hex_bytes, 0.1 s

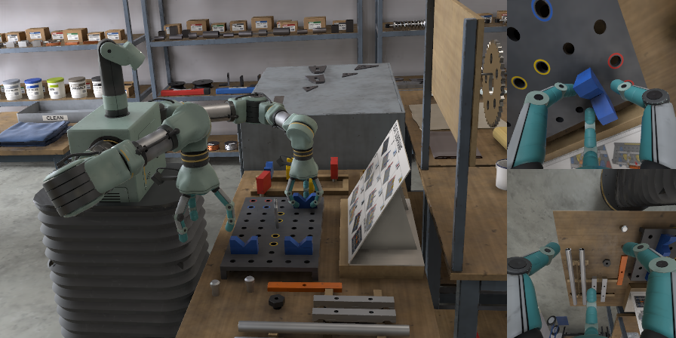R -155 606 1265, 0 100 0, 61 0 79, 104, tips 0 -60 146, 52 30 147, -52 30 147. L 110 801 1806, 1 100 4, 15 -4 99, 52, tips 0 41 146, 25 -18 146, -24 -17 145. Base. Camera 867, -2 35 94, 100 7 0

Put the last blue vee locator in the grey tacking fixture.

80080080080080080045080080080080080080080080080081184F7198008047AA8788007F37FD8008008007F07FF7FD800800800
